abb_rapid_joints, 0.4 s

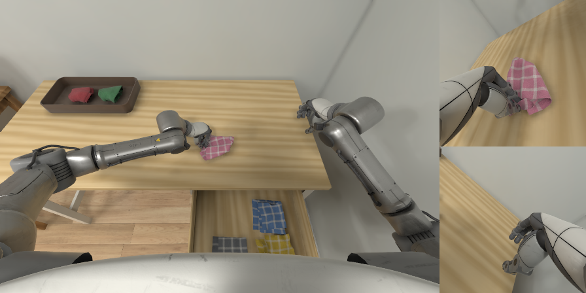R joints 10 41 -16 124 24 -73 30, 590 -319 991, 16 2 -99, 98 14 17, 51, tips 13 17 134, 25 84 135, 7 84 135, -11 84 132. L joints 40 40 -68 100 40 -43 20, 598 72 837, 1 -1 -100, -61 79 -2, 0, tips 17 -39 135, 26 -55 136, 7 -54 136, -11 -52 131. Torso joints 835. Base. Head 0 56. Camera 126 -1 1522, 56 0 -83, 0 -100 0
T_ROB_R: MoveAbsJ [10.0,40.8,-16.0,124.4,23.6,-73.0,29.9], vmax, fine, tool0;
T_ROB_R: g_MoveTo 50.6;
T_ROB_R: Set_thumb [13.1,17.4,134.1];
T_ROB_R: Set_index [24.7,84.4,135.3];
T_ROB_R: Set_middle [6.9,84.0,135.2];
T_ROB_R: Set_ring [-11.3,84.2,131.6];
T_ROB_L: MoveAbsJ [40.1,39.7,-68.2,100.5,39.7,-43.3,19.8], vmax, fine, tool0;
T_ROB_L: g_MoveTo 0.0;
T_ROB_L: Set_thumb [16.6,-39.4,135.2];
T_ROB_L: Set_index [25.6,-55.3,135.9];
T_ROB_L: Set_middle [6.8,-54.0,136.2];
T_ROB_L: Set_ring [-11.2,-51.6,131.4];
Set_torso [835.5];
Set_base [0.0,0.0,0.0];
Set_head [0.1,55.9];

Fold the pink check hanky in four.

T_ROB_R: MoveAbsJ [10.1,40.8,-16.0,124.3,23.6,-73.1,29.9], vmax, fine, tool0;
T_ROB_R: g_MoveTo 50.5;
T_ROB_R: Set_index [24.8,83.9,135.4];
T_ROB_R: Set_ring [-11.3,83.8,131.6];
T_ROB_L: MoveAbsJ [39.9,39.5,-68.3,100.1,39.7,-43.1,19.6], vmax, fine, tool0;
T_ROB_L: Set_thumb [18.7,-59.8,128.9];
T_ROB_L: Set_index [23.2,-46.6,131.9];
T_ROB_L: Set_middle [5.8,-47.0,133.2];
T_ROB_L: Set_ring [-11.2,-51.7,131.3];
